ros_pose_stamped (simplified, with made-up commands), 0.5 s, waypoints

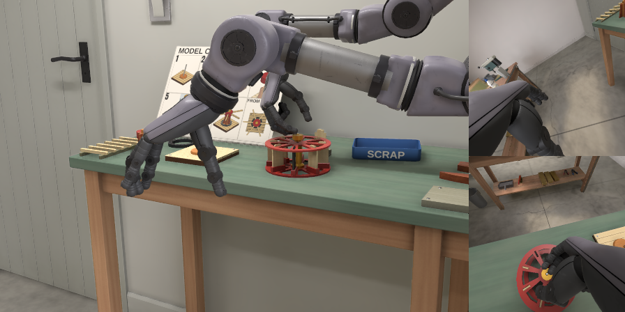R 516 -322 928, -66 0 -75, 62 55 -56, 29, tips 15 24 125, 23 70 125, 5 68 124, -11 40 66, -27 37 59. L 590 235 947, 0 0 -100, -100 0 0, 96, tips 15 12 123, 26 -105 124, 5 -106 125, -16 -106 122, -40 -102 103. Base. Camera 297 950 1190, 27 -93 -25, -96 -28 -3
right_pose: {position: {x: 0.5155, y: -0.3215, z: 0.9278}, orientation: {x: -0.442, y: -0.824, z: 0.170, w: 0.312}}
right_gripper: {position: 0.0294}
right_thumb: {thumb_x: 0.0150, thumb_y: 0.0243, thumb_z: 0.1246}
right_index: {index_x: 0.0225, index_y: 0.0695, index_z: 0.1251}
right_middle: {middle_x: 0.0050, middle_y: 0.0678, middle_z: 0.1243}
right_ring: {ring_x: -0.0113, ring_y: 0.0398, ring_z: 0.0659}
right_little: {little_x: -0.0270, little_y: 0.0373, little_z: 0.0591}
left_pose: {position: {x: 0.5896, y: 0.2350, z: 0.9474}, orientation: {x: -0.707, y: 0.707, z: 0.000, w: 0.001}}
left_gripper: {position: 0.0960}
left_thumb: {thumb_x: 0.0150, thumb_y: 0.0120, thumb_z: 0.1231}
left_index: {index_x: 0.0259, index_y: -0.1054, index_z: 0.1244}
left_middle: {middle_x: 0.0050, middle_y: -0.1062, middle_z: 0.1253}
left_ring: {ring_x: -0.0161, ring_y: -0.1064, ring_z: 0.1217}
left_little: {little_x: -0.0397, little_y: -0.1020, little_z: 0.1032}
base: {forward: 0.0000, left: 0.0000, turn_left: 0.000}

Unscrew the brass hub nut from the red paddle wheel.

right_pose: {position: {x: 0.5157, y: -0.3225, z: 0.9267}, orientation: {x: -0.667, y: -0.613, z: 0.223, w: 0.359}}
right_gripper: {position: 0.0311}
right_thumb: {thumb_x: 0.0150, thumb_y: 0.0240, thumb_z: 0.1246}
right_index: {index_x: 0.0227, index_y: 0.0696, index_z: 0.1251}
right_middle: {middle_x: 0.0050, middle_y: 0.0717, middle_z: 0.1258}
right_ring: {ring_x: -0.0115, ring_y: 0.0398, ring_z: 0.0660}
right_little: {little_x: -0.0272, little_y: 0.0372, little_z: 0.0592}
left_pose: {position: {x: 0.5892, y: 0.2349, z: 0.9471}, orientation: {x: -0.707, y: 0.707, z: 0.000, w: 0.000}}
